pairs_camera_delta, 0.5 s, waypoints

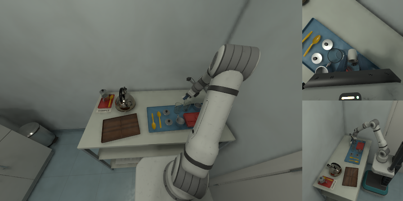R 288 -27 841, -28 46 84, 67 -53 52, 32. Base. Camera 1571, 0 -69 -72

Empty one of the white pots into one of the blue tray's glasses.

position x=+57 y=+26 z=-36 rotation rx=-14.4 ry=+11.8 rz=-11.5 grip=-2 | base forward=+0 left=+0 turn_left=+0.0
